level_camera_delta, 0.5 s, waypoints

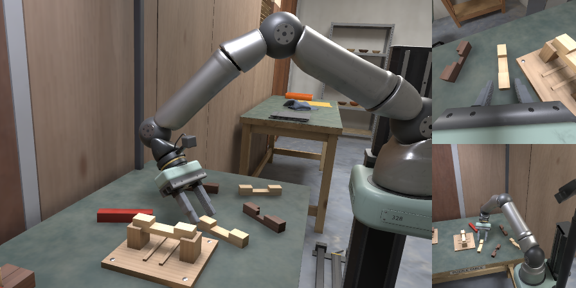R -10 348 675, 55 71 -44, -62 0 -78, 44. Base. Camera 1227, 2 26 97, 100 -6 0

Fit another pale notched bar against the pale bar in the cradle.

R500511500500500500500 B500500500
